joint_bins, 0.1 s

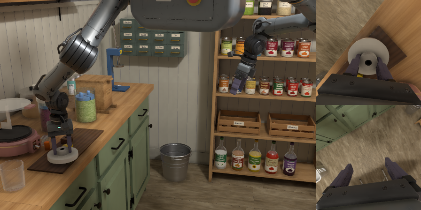R joints 65 24 -87 85 -66 -12 -125, 466 -30 242, -2 29 -96, 100 0 -2, 94. L joints -51 -2 56 89 -54 -38 45, -99 496 57, 0 0 -100, -75 66 0, 46. Torso joints 772. Base. Camera -988 -455 657, 82 47 -31, 50 -87 -1

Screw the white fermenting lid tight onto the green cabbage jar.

128 128 128 128 128 128 128 255 131 131 133 135 114 121 149 97 128 128 128 128
